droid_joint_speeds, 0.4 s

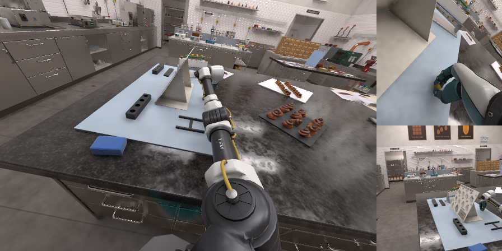R joints 68 63 39 20 -74 17, 394 -837 26, 0 0 -100, 42 -91 0, 7, tips 16 36 124, 24 58 125, 6 59 125, -10 40 64, -21 40 58. Torso joints 206. Base. Head -58 34. Camera 123 -82 408, 33 -70 -63, -84 -53 14

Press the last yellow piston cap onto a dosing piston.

[0.15, 0.00, 0.04, -0.09, -0.13, -0.04, 1.00, 0.000, 0.000, 0.000, 0.000, -0.007, -0.003, 0.000, -0.003, -0.001, 0.000, 0.000, -0.011, -0.001, -0.001, -0.007, 0.000, 0.000, 0.000, 0.000, 0.00, 0.00]
